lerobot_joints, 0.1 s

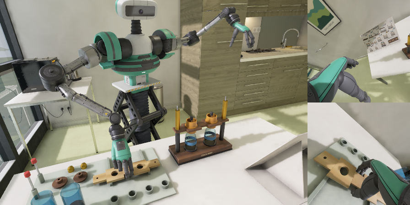R joints 35 75 -72 110 17 -49 87, 416 -356 771, -1 0 -100, 94 -34 -1, 50, tips 15 14 125, 24 78 125, 6 79 125, -10 40 66, -21 39 59. L joints 88 98 -56 103 93 -81 6, 410 489 1205, 0 0 -100, -100 1 0, 96, tips 15 12 123, 21 -106 124, 4 -106 125, -13 -107 122, -28 -104 102. Torso joints 307. Base. Camera 952 -597 1309, -74 55 -38, 62 79 -5
{"right_j1.pos": 34.8, "right_j2.pos": 74.9, "right_j3.pos": -71.5, "right_j4.pos": 110.1, "right_j5.pos": 17.3, "right_j6.pos": -49.0, "right_j7.pos": 87.0, "right_grip.pos": 52, "right_thumb_x.pos": 15.0, "right_thumb_y.pos": 14.2, "right_thumb_z.pos": 124.6, "right_index_x.pos": 24.0, "right_index_y.pos": 78.3, "right_index_z.pos": 125.4, "right_middle_x.pos": 6.3, "right_middle_y.pos": 79.2, "right_middle_z.pos": 125.2, "right_ring_x.pos": -9.9, "right_ring_y.pos": 40.2, "right_ring_z.pos": 65.8, "right_little_x.pos": -21.5, "right_little_y.pos": 38.7, "right_little_z.pos": 59.3, "left_j1.pos": 88.0, "left_j2.pos": 97.6, "left_j3.pos": -56.0, "left_j4.pos": 103.0, "left_j5.pos": 93.5, "left_j6.pos": -80.9, "left_j7.pos": 6.3, "left_grip.pos": 100, "left_thumb_x.pos": 15.1, "left_thumb_y.pos": 12.0, "left_thumb_z.pos": 123.1, "left_index_x.pos": 21.1, "left_index_y.pos": -105.7, "left_index_z.pos": 124.2, "left_middle_x.pos": 4.0, "left_middle_y.pos": -106.2, "left_middle_z.pos": 125.3, "left_ring_x.pos": -12.5, "left_ring_y.pos": -106.9, "left_ring_z.pos": 121.6, "left_little_x.pos": -28.1, "left_little_y.pos": -104.4, "left_little_z.pos": 102.2, "t1.pos": 307.1, "forward.pos": 0.0, "left.pos": 0.0, "turn_left.pos": 0.0}

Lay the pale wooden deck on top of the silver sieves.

{"right_j1.pos": 34.8, "right_j2.pos": 74.9, "right_j3.pos": -71.5, "right_j4.pos": 110.1, "right_j5.pos": 17.3, "right_j6.pos": -49.0, "right_j7.pos": 87.0, "right_grip.pos": 28, "right_thumb_x.pos": 15.0, "right_thumb_y.pos": 26.2, "right_thumb_z.pos": 124.6, "right_index_x.pos": 24.0, "right_index_y.pos": 66.3, "right_index_z.pos": 125.4, "right_middle_x.pos": 6.3, "right_middle_y.pos": 67.2, "right_middle_z.pos": 125.2, "right_ring_x.pos": -10.0, "right_ring_y.pos": 40.3, "right_ring_z.pos": 65.6, "right_little_x.pos": -21.2, "right_little_y.pos": 38.6, "right_little_z.pos": 59.3, "left_j1.pos": 88.0, "left_j2.pos": 97.6, "left_j3.pos": -56.0, "left_j4.pos": 103.0, "left_j5.pos": 93.5, "left_j6.pos": -80.9, "left_j7.pos": 6.3, "left_grip.pos": 100, "left_thumb_x.pos": 15.1, "left_thumb_y.pos": 12.0, "left_thumb_z.pos": 123.1, "left_index_x.pos": 21.1, "left_index_y.pos": -105.7, "left_index_z.pos": 124.2, "left_middle_x.pos": 4.0, "left_middle_y.pos": -106.2, "left_middle_z.pos": 125.3, "left_ring_x.pos": -12.5, "left_ring_y.pos": -106.9, "left_ring_z.pos": 121.6, "left_little_x.pos": -28.1, "left_little_y.pos": -104.4, "left_little_z.pos": 102.2, "t1.pos": 307.1, "forward.pos": 0.0, "left.pos": 0.0, "turn_left.pos": 0.0}
